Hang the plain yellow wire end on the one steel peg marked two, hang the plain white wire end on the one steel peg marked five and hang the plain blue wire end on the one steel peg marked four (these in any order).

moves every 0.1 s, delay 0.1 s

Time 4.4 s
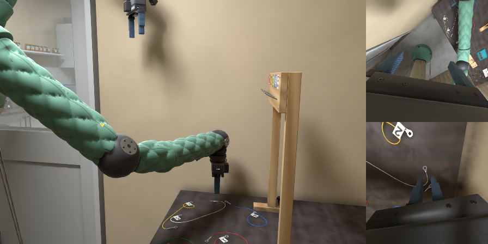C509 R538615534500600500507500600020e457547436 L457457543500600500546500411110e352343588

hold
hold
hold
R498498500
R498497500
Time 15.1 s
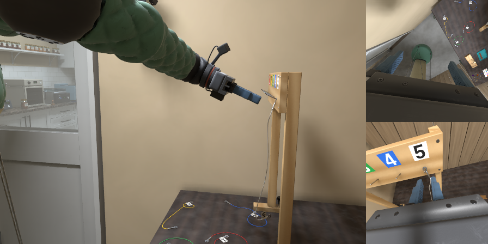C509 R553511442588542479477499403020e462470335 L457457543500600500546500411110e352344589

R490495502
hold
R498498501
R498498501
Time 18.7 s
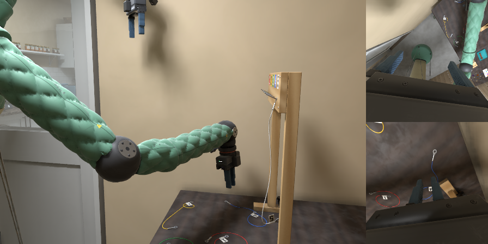C509 R550605521509600497567496574020e458547429 L457457543500600500546500411110e352344589

R499516517502523505500
R499510512501516503500
R499504507501508502500
hold
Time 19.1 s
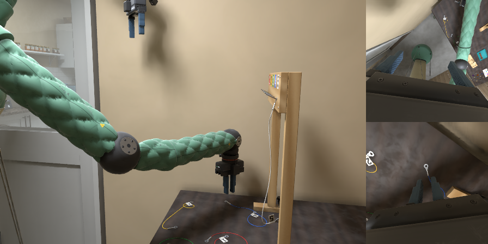C509 R550614529501600499589500547020e456547443 L457457543500600500546500411110e352343589

hold
hold
hold
hold
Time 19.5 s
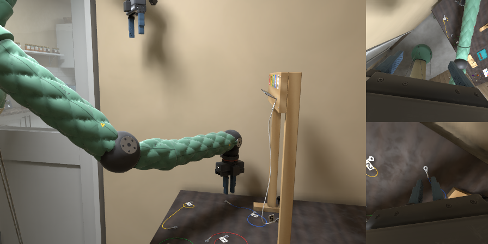C509 R550614530500600500589500545020e456546444 L457457543500600500546500411110e352344589

R500499499
hold
hold
hold
R499509499500499499500
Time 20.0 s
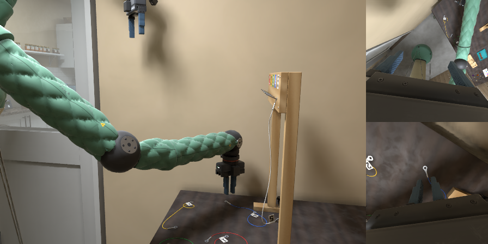C509 R551614529500600500589500545020e457546444 L457457543500600500546500411110e352344589

R499520499500497499500
R499521499
R500515499
R499510499
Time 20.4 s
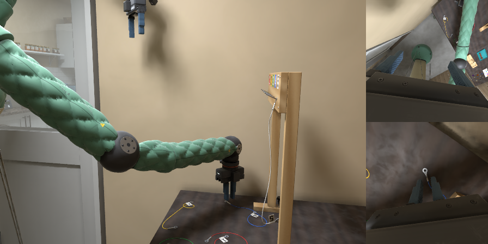C509 R551621529500600500588500547020e456547446 L457457543500600500546500411110e352344589

R498508499
hold
hold
R499498500500500500480
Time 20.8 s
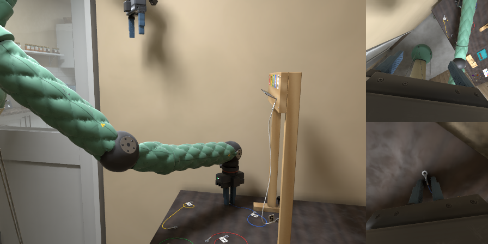C509 R551625529500600500588500547020e455547447 L457457543500600500546500411110e352344589

hold
hold
hold
hold
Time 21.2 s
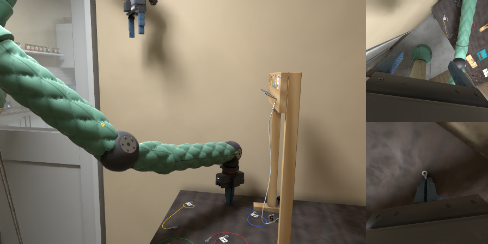C509 R551625529500600500588500547003e455547447 L457457543500600500546500411110e352344589

hold
R499484499499492497500
R500469499499484495500
R500456497498476494500e512492484
R500448496496470493500e515488480 L498498499
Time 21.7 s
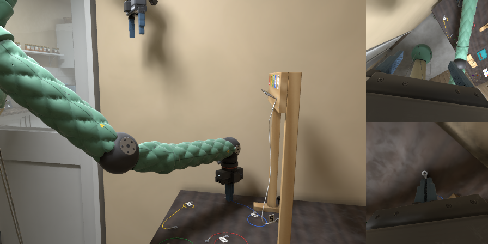C509 R551620529504600499582497557003e456547443 L457457543500600500546500411110e352344589

R501443492494466492500e517485477
R500445490493464492500e518482475
R499448487491462492500
R498451484489462492500
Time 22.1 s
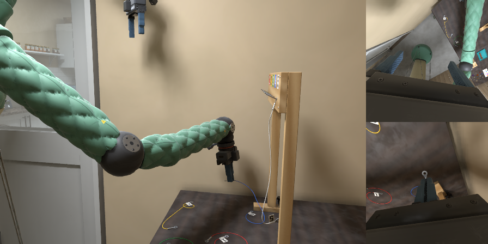C509 R551597526518598497545495589003e462543429 L457457543500600500546500411110e352344589

R498454482488463492500
R497456480486463492500
R497459479485464493500e518471472
R497461478483464493500e518469471
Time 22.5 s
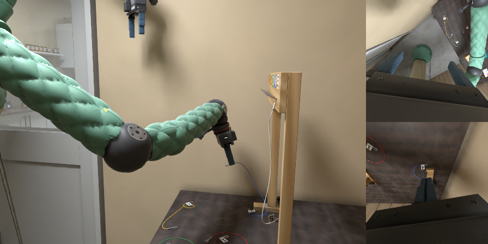C509 R551578518533594493491510599003e468534413 L457457543500600500546500411110e352344589

R497462476482465493500e516469471
R495466476481466493500e513470472
R496465474479466493500
R495467473478467494500
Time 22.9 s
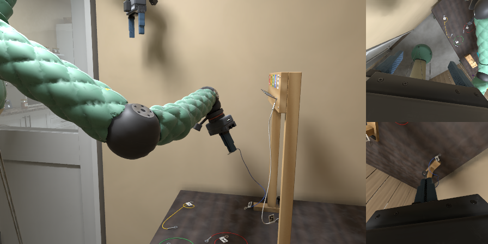C509 R549563508547588490446537576003e475521397 L457457543500600500546500411110e352344589

R495469473477469495500
R495469472475469495500
R495470473474470495500
R495469473473471494500
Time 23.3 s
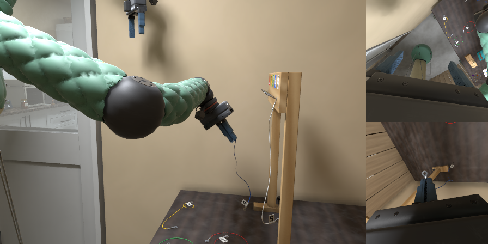C509 R548552498559580488426559533003e478507382 L457457543500600500546500411110e352344589

R494469473473473495500e503467476
R494468472471473495500e502466477
R494468473469474496500e501468480
R494469473468475496500e499470480
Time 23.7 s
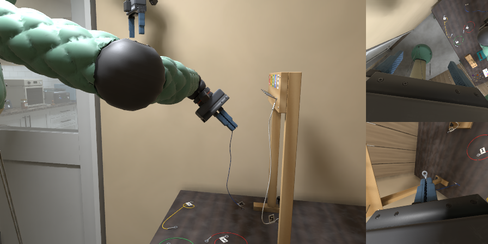C509 R546537484572568485432565467003e478492369 L457457543500600500546500411110e352344589

R494469473468477496500
R495469473468478496500
R498468473467480496500
R503466472466481496500
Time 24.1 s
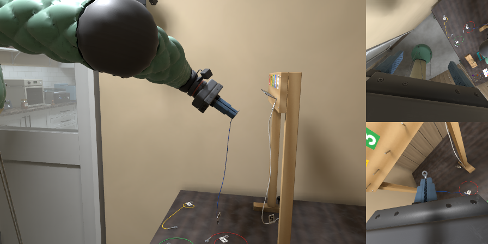C509 R544525472582555483456541420003e476479358 L457457543500600500546500411110e352344589

R511469475472485497500
R519473478478489498500
R520481486487494499500
R515489494
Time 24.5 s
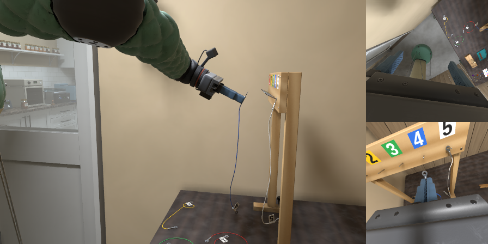C509 R549512461588544482478504403003e473469349 L457457543500600500546500411110e352344589

R507494499
R502497500500500499500
hold
R497498500
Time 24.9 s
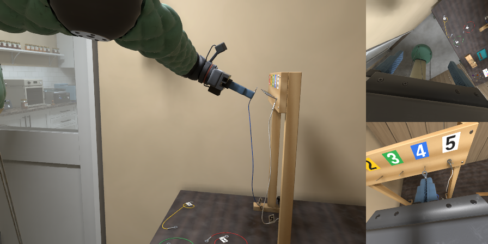C509 R554510459588543482479500402003e472468349 L457457543500600500546500411110e352344590

hold
hold
R498498501
R497498502
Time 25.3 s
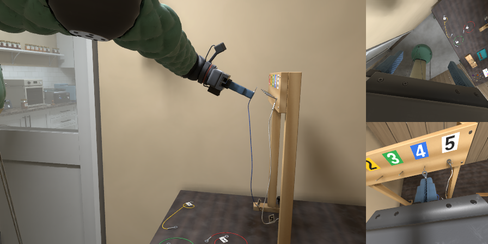C509 R554510459589543482480500402003e472468348 L457457543500600500546500411110e352344589

Re504498506
hold
hold
hold
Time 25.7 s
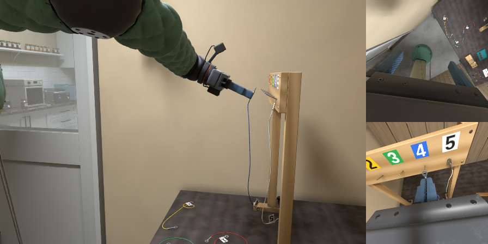C509 R554510460589543482480500402003e473467349 L457457543500600500546500411110e352344589

hold
hold
hold
hold
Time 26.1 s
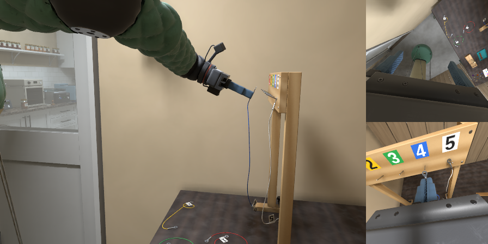C509 R553510460589543482480500402003e472467349 L457457543500600500546500411110e352344589

R504501500500499500500
R510504499500498499500
R511504498
R510504498500499499500
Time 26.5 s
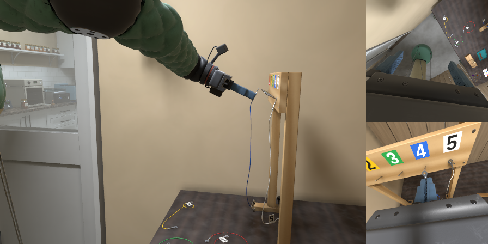C509 R556511459589542483481501402003e472467349 L457457543500600500546500411110e352344589

R509503498
R508502498
R507502499
R507503499
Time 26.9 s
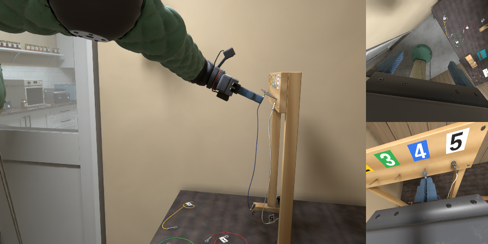C509 R561513458589542484482501402003e472468349 L457457543500600500546500411110e352344589

R507503499
R506502499
R503500499
hold
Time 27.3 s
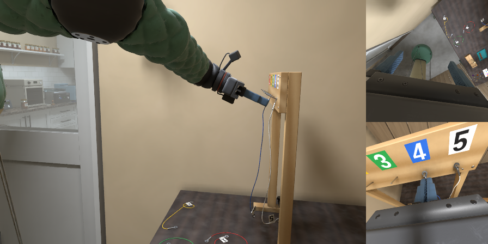C509 R565515457589542484482501402003e473469349 L457457543500600500546500411110e352344589

hold
hold
hold
R498498501500500500517
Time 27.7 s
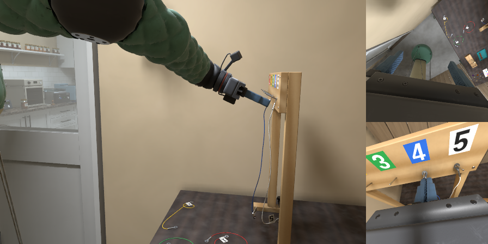C509 R565515457589542484482501402003e473469349 L457457543500600500546500411110e352344589

hold
hold
hold
hold
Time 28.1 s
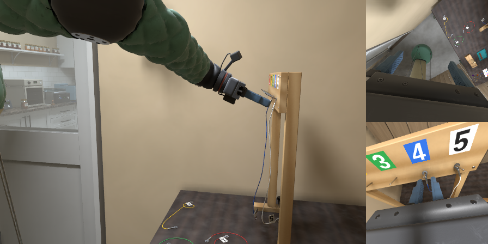C509 R565515457589542484482501402020e473469349 L457457543500600500546500411110e352344589

R492495502
R483491504
R476487505
R472485506
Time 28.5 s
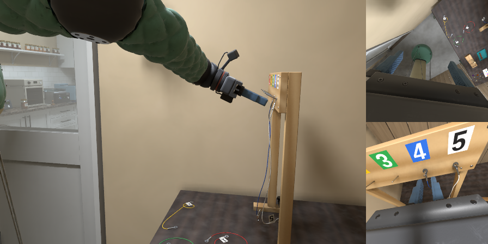C509 R562514458589542484482501402020e472468349 L457457543500600500546500411110e352344589

R476487506
R482490504
R490494502
hold
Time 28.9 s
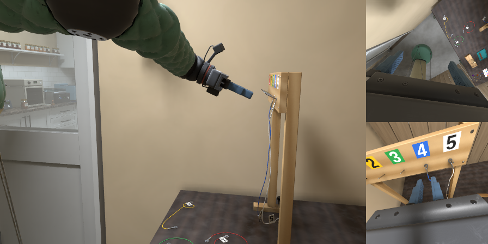C509 R552509460589542484482501402020e472468348 L457457543500600500546500411110e352344590

hold
R498498501
hold
hold
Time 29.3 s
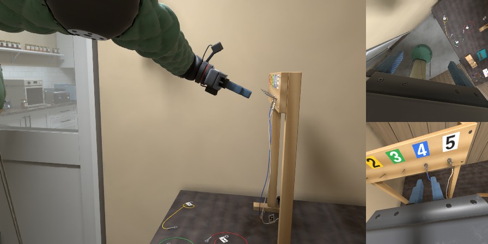C509 R552509460589542484482501402020e472468348 L457457543500600500546500411110e352344589

hold
R498497501
hold
hold
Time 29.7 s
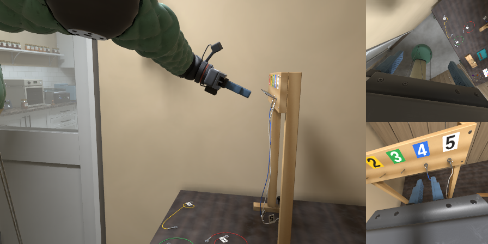C509 R552509460589542484482501402020e472468348 L457457543500600500546500411110e352344589

hold
R498498500
hold
hold
R491511503499499504500
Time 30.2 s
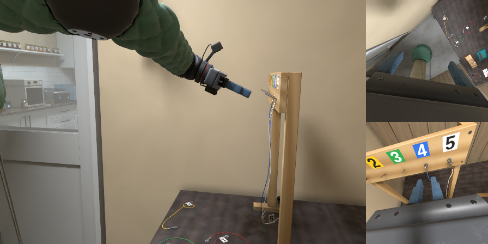C509 R552509460589542484482501402020e472468348 L457457543500600500546500411110e352344589

R484525506498498508500e504505507
R477539508498497512500e505507510
R473546509497497515500
R471549510497496517500
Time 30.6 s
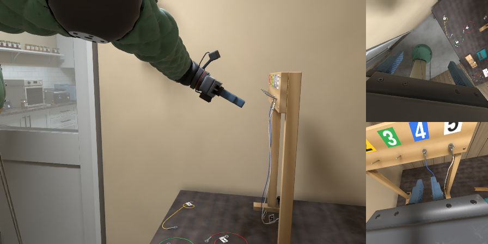C509 R546519462585551485484497401020e472469349 L457457543500600500546500411110e352344589

R471549510497496517500
R471549509497495516500
R470549510498495516500
R470548510499495517500e505513513
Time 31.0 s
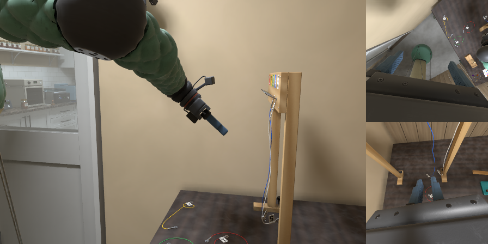C509 R534541466571569487492489401020e473475352 L457457543500600500546500411110e352344589

R470548510499494517500e505512513
R470548509499494516500e504515513
R470548510499494516500e504517514
R469549510499493516500
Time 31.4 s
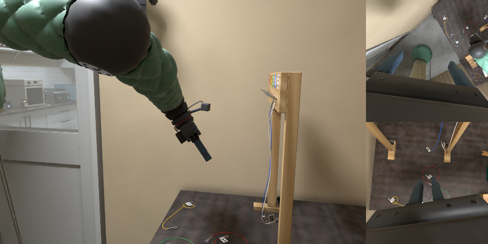C509 R522563470553584491504487401020e475480356 L457457543500600500546500411110e352344589

R470547510500493516500
R470548510500493516500
R469548510501493516500
R470546509501493516500
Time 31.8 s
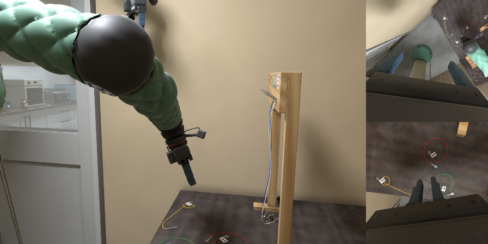C509 R509585475532595494517488402020e475488361 L457457543500600500546500411110e352344589

R469546510501493516500e503520518
R472542509502494514500e503518518
R475536508502494512500
R482525505502496509500
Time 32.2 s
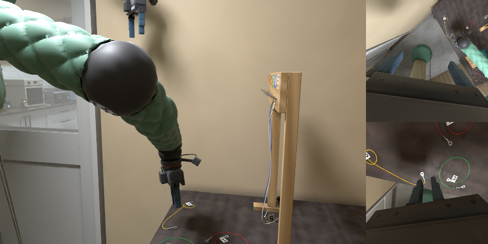C509 R497606478510599498529495404020e476496367 L457457543500600500546500411110e352344589

R487517504501497506500
R493507502
R497501501
R499499500500500500500
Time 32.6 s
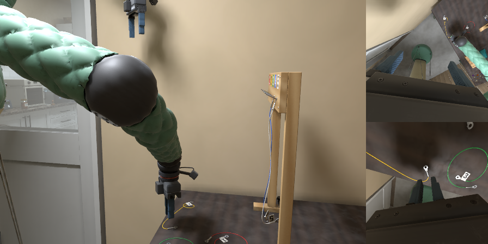C509 R492614480501600500533500406020e475500369 L457457543500600500546500411110e352344589

hold
R499500500
R499510499500498500500
R499520498500495501500
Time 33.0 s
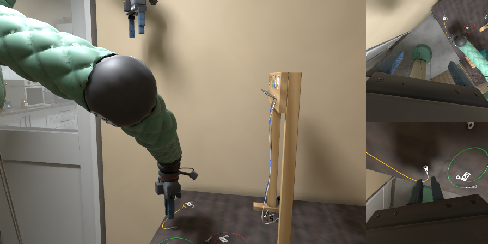C509 R492614480500600500533500406020e475500369 L457457543500600500546500411110e352344589

R499521499
R500516501501498500500
R499511501
R498508500
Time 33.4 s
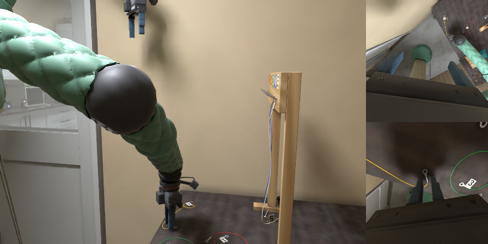C509 R492623480499600500538501408020e475504371 L457457543500600500546500411110e352344589

R498503500
hold
hold
R499499500500500500480
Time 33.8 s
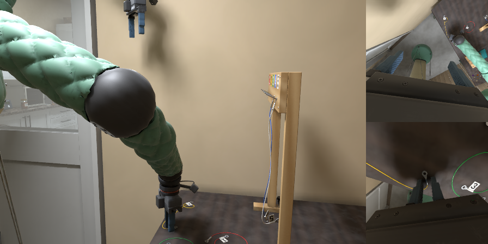C509 R492626480499600501538501408020e474505372 L457457543500600500546500411110e352344589

hold
hold
hold
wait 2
R499485501499501498500
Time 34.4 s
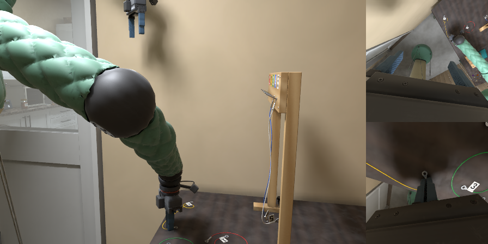C509 R492626479499600500538501408003e474505372 L457457543500600500546500411110e352344589

R500470501499502495500
R502457501498504493500
R503449501498505492500e505481495
R506444501498505490500e506478496
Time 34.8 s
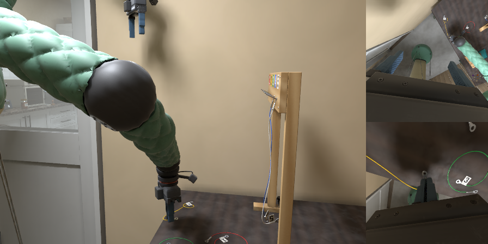C509 R493615480506600499535497406003e475501369 L457457543500600500546500411110e352344589

R509445502498506489500e506480498
R513446504498507489500e507481502 L498499501
R516446505498507488500
R520446506498507486500
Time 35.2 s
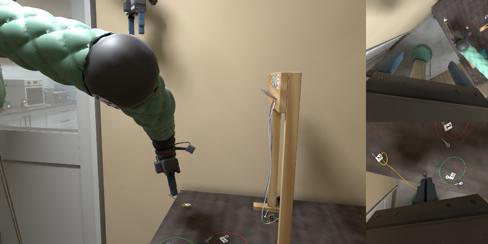C509 R497592480521598496526490404003e477491366 L457457543500600500546500411110e352344589

R522447507498507486500
R525448508499508485500
R528449509499508484500
R531451510500508483500
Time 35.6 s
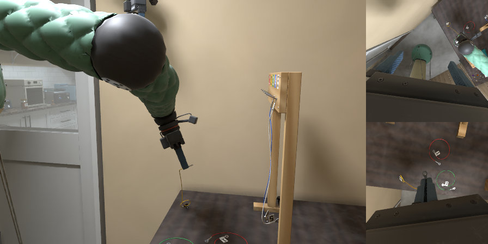C509 R507570483539591490512484402003e479484367 L457457543500600500546500411110e352344589

R532453511500508482500
R533454511501508482500e510488519
R534453512501507482500e510487519
R534453511501506482500e509488519
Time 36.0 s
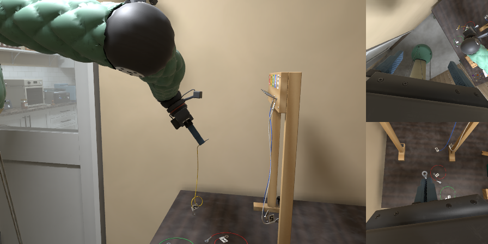C509 R521550488560579485496484401003e483479373 L457457543500600500546500411110e352344589

R534453511502506481500e509488521
R534453512503506481500e508491519
R534453511503506482500e508490520
R534458508503505484500
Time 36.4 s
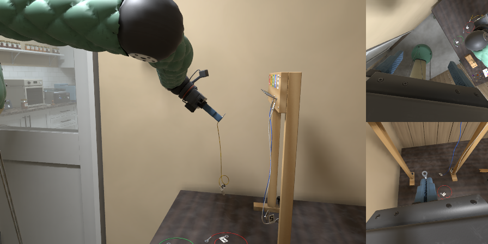C509 R537530492577561481483490402003e486473379 L457457543500600500546500411110e352344589

R535461507502503486500
R534468503502502490500
R532475499501501493500
R524484497501500496500
